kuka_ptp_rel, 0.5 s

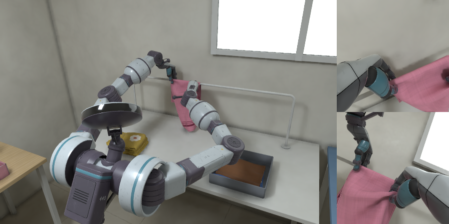R joints 119 29 -70 89 10 -51 75, 1026 -7 1128, 75 21 -62, 64 0 77, 0, tips 21 50 152, 30 67 154, 6 68 153. L joints 140 19 -77 36 81 -69 22, 1080 179 1169, 7 -21 -98, -100 -1 -6, 9, tips 21 -42 154, 30 -74 156, 6 -69 156. Torso joints 292. Base. Camera -554 -666 1816, 79 43 -44, 46 -89 -4

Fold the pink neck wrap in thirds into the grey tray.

R: PTP_REL {A1 -0.06, A2 0.06, A3 0.02, A4 0.14, A5 -0.04, A6 -0.07, A7 0.03}
L: GRIP(0.0)
L: SET_thumb({thumb_x 0.5, thumb_y -4.7, thumb_z -2.0})
L: SET_index({index_x 0.1, index_y 3.5, index_z -1.6})
L: SET_middle({middle_x -0.1, middle_y 1.3, middle_z -0.6})
